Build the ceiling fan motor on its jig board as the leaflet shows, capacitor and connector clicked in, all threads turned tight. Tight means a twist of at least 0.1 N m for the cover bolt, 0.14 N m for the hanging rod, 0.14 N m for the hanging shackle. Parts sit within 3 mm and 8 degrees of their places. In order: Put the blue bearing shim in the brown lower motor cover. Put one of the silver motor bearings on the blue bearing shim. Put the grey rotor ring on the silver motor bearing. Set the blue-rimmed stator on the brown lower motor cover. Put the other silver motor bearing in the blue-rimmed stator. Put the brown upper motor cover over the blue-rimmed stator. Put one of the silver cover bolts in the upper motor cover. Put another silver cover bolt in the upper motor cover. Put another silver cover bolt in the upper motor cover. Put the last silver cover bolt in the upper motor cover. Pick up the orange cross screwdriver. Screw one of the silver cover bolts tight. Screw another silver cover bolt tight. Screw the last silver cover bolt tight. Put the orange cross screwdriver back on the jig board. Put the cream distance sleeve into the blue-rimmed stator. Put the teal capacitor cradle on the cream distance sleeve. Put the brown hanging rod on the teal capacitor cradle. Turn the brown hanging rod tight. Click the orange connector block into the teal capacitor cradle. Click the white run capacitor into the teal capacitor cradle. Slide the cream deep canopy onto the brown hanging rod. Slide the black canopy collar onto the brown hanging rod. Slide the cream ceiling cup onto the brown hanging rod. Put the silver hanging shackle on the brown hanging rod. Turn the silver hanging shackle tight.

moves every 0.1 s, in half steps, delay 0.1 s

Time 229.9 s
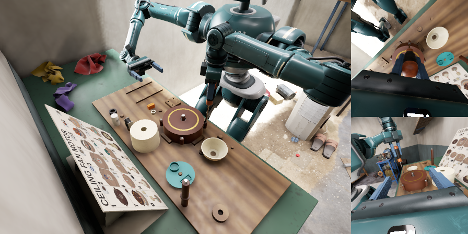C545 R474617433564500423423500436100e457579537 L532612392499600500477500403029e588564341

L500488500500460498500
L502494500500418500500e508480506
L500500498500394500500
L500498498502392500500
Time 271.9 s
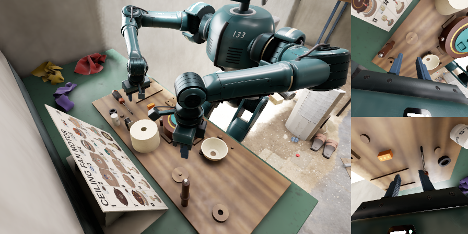C545 R451645429479593531417500444048e450574483 L508616331501600501532499595035e582556345

L499500406
L499516430498502500500
L500520458498502502500
hold
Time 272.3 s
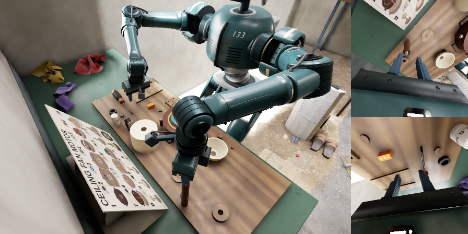C545 R451645429479593531417500444048e450574483 L507617313501600501533499594035e576561345

L500502496
hold
hold
L496520502498500498500
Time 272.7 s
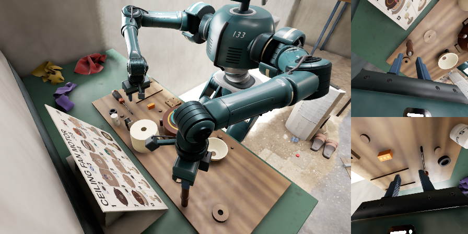C545 R451645429479593531417500444048e450574483 L507618312500600500534500594035e576563344

L492542504e490508500
L492554504
L496550500
L500550500
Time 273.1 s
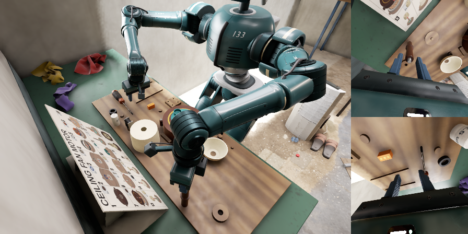C545 R451645429479593531417500444048e450574483 L506626313501600500534500594035e574564344

L500550500500500500500
L502552500
L500548500
L500536500
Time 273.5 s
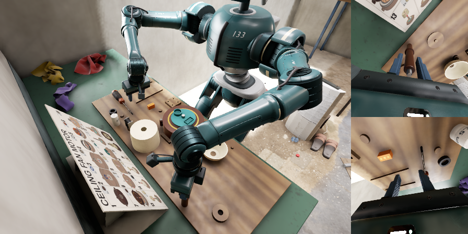C545 R451645429479593531417500444048e450574483 L506637313501600500534500594035e574569343

L500522500
L500510500
hold
L500500500
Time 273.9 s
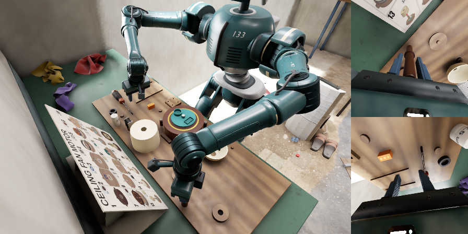C545 R451645429479593531417500444048e450574483 L506641313501600500534500594035e574572343

L500500500500500500477
hold
hold
hold
hold
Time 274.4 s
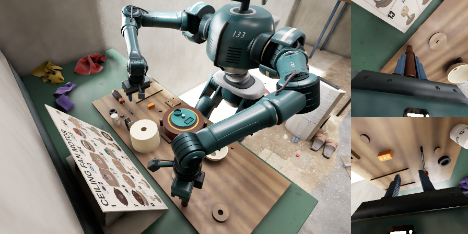C545 R451645429479593531417500444048e450574483 L506641313501600500534500594021e574572343

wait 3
L500484502500494500500
L500466508500482500500
L498458532500460500500
L500462558500440500500
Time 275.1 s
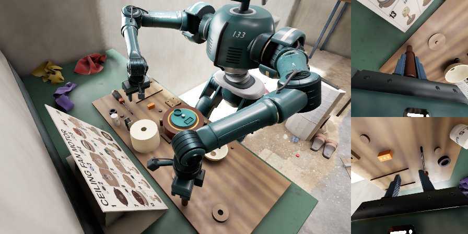C545 R451646429479593531417500444048e450574483 L506638313501600500529500596021e574570343

L501464580500430500500
L501464592502426500500e522450510
L499464604502426502500e516446514
L501466608502424500500e512450516
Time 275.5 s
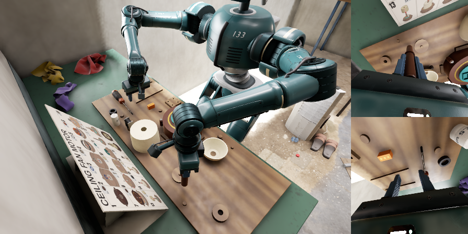C545 R451646429479593531417500444048e450574483 L506630328501600500483500598021e579561344

L501468610502426500500e506452520
L501468610502426500500e498450524
L499468612502426500500e494448530
L499470612502426500500
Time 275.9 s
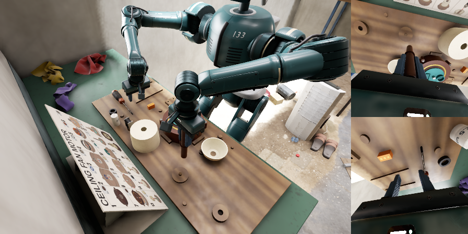C545 R451645429479593531417500444048e450574483 L507624351501600500434500575021e580550348

L501474610502426500500
L501472608502426500500
L501474606502424500500
L499478600502426500500
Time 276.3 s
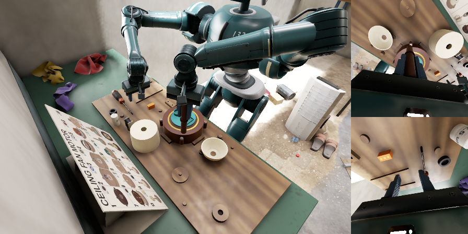C545 R451645429479593531417500444048e450574483 L508618374500600500405500532021e577540356

L501484588502426500500e478452556
L501492572502430500500e482458554
L500506544502448500500e484474538
L500518520502470500500
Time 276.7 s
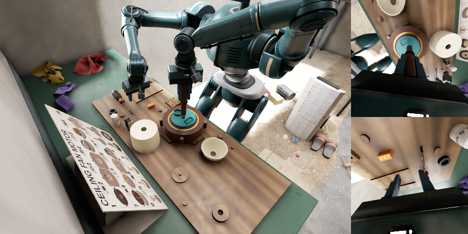C545 R451645429479593531417500444048e450574483 L508615392500600500402500479021e573530367

L498514504502486500500
hold
L500498500
hold
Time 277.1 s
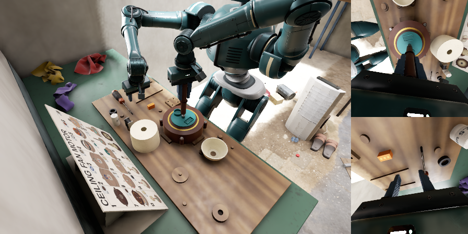C545 R451645429479593531417500444048e450574483 L508618395500600501406500465021e571529370

hold
L500504498498500500500
L500508498498500498500
L500510498
L500510498
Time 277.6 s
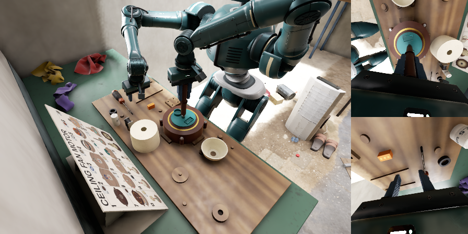C545 R451645429479593531417500444048e450574483 L508618394500600500406500466021e571529370

L500510500
L500510502
L500510500
L502512500
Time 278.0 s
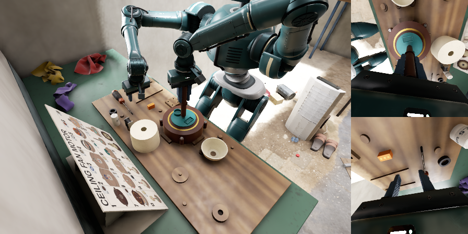C545 R451645429479593531417500444048e450574483 L508621394501600500406501466021e569530370

L502510500
hold
L500498500
hold
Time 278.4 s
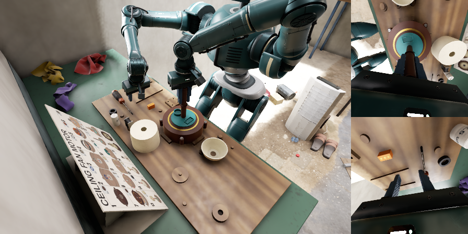C545 R451645429479593531417500444048e450574483 L508622394501600500406501466021e569530370

hold
hold
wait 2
L500500498500544500500
L500500498498588500500
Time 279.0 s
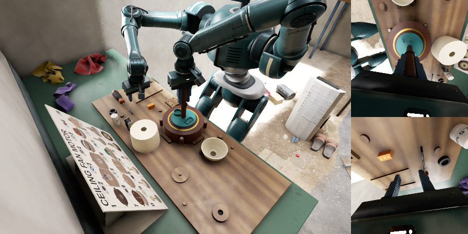C545 R451645429479593531417500444048e450574483 L508622394501600500405501468021e569530370

L502500498498610500500
L502500498498612502500
L500500498498612502500
L500500498498610500500
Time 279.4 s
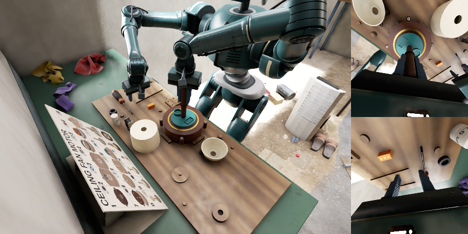C545 R451645429479593531417500444048e450574483 L508622394501600500410501544021e569536362

L500500498498610500500e500528478
L500500498498610502500
L500500498498610502500
L498500498498612502500
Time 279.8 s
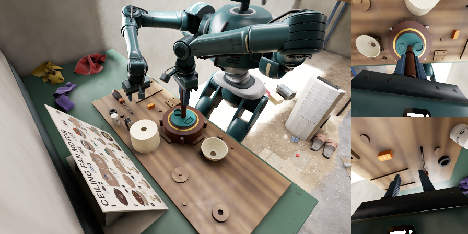C545 R451645429479593531417500444048e450574483 L508622394500600500468500595021e569543357

L498500498498612502500e500524484
L498500498498610502500
L498502498498610504500
L498502498498610504500
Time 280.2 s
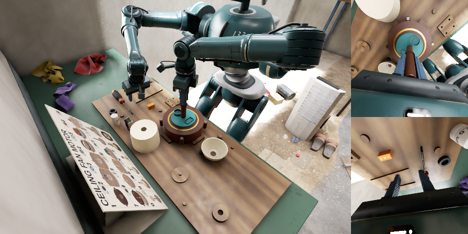C545 R451645429479593531417500444048e450574483 L508622394500600500546500589021e569549353

L498502498498612502500e500522488
L498502500498612502500
L498502500500610502500
L500502500500610502500e500522490
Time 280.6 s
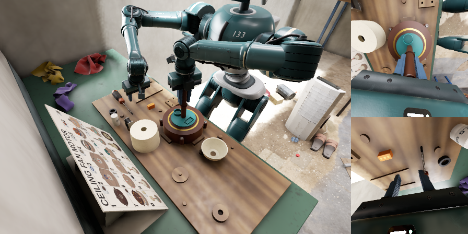C545 R451645429479593531417500444048e450574483 L508622394500600500596500528021e569555350

L500502500500612502500
L500502502500610502500
L500502502500612502500e500520492
L500502500500610502500
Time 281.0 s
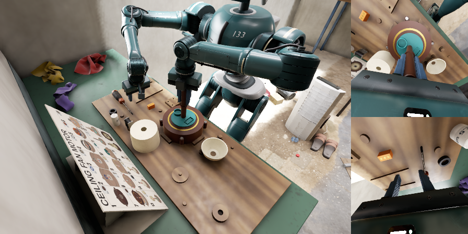C545 R451645429479593531417500444048e450574483 L508622394500600500587500451021e568559348

L500502502500612500500
L500502502500610500500
L500502502500610500500e496518496
L502502500500604500500
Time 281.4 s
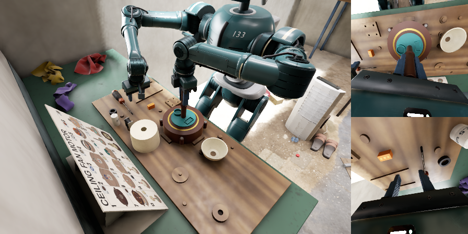C545 R451646429479593531417500444048e450574483 L508622394500600500526500403021e567564347

L502500500500568500500
hold
L502498500
hold
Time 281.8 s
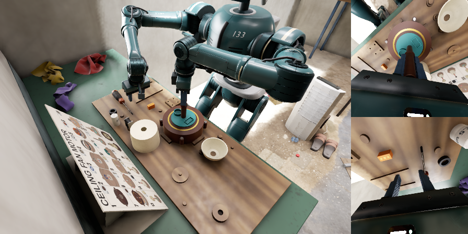C545 R451646429479593531417500444048e450574483 L508622394500600500486500401021e567566347

hold
L500498500502456498500
L500498500502412498500e502482504
L500498500502392498500
L500498502502388500500
